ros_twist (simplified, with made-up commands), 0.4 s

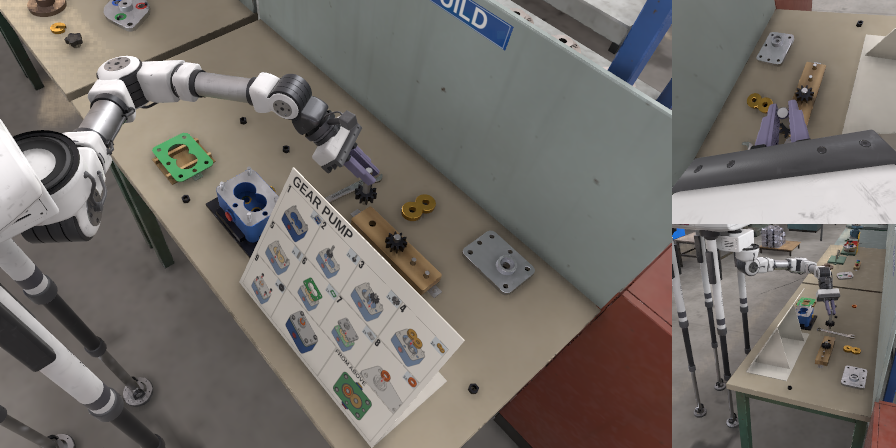R 759 -170 174, 37 -67 -64, -87 -49 1, 14. Base. Camera 247 -644 998, 38 42 -82, 77 -63 3

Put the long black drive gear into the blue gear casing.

twist: {linear: {x: -0.132, y: 0.185, z: 0.047}, angular: {x: 0.00, y: 0.00, z: 0.00}}
gripper: {position: 0.010}
cmd_vel: {linear: {x: 0.000, y: 0.000}, angular: {z: 0.000}}
